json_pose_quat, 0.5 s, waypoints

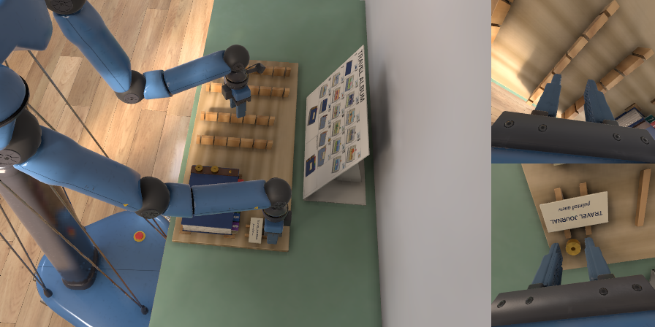R 601 -109 36, 0 0 -100, 6 100 0, 36. L 483 296 107, 1 0 -100, 46 -89 0, 37. Base. Camera 545 -805 1399, -2 57 -82, 100 4 0
{"right": {"position": [0.601, -0.109, 0.036], "rotation": [0.001, -0.028, -1.000, 0.002], "gripper": 0.036}, "left": {"position": [0.483, 0.296, 0.107], "rotation": [0.000, 0.971, 0.239, 0.003], "gripper": 0.037}, "base": [0.000, 0.000, 0.000]}

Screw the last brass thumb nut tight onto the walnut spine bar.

{"right": {"position": [0.602, -0.109, 0.027], "gripper": 0.000}}
